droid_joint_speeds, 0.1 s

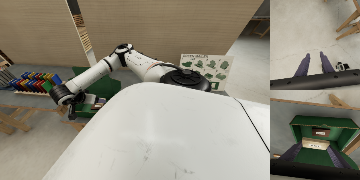R joints 84 46 -100 108 -122 104 -38, 462 -342 903, 14 -55 -82, 98 20 3, 99. L joints 147 77 -113 126 -74 98 -128, 368 328 1135, 28 1 -96, 6 -100 1, 40. Torso joints 387. Base. Head -70 44. Camera 98 -77 1359, 24 -67 -70, -94 -34 0

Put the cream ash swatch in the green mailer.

[-0.08, -0.22, -0.17, -0.42, -0.26, -0.15, -0.30, 0.35, 0.00, 0.00, 0.00, 0.01, 0.00, 0.00, 0.01, 0.69, 0.001, 0.000, 0.000, 0.00, 0.00, 0.00]
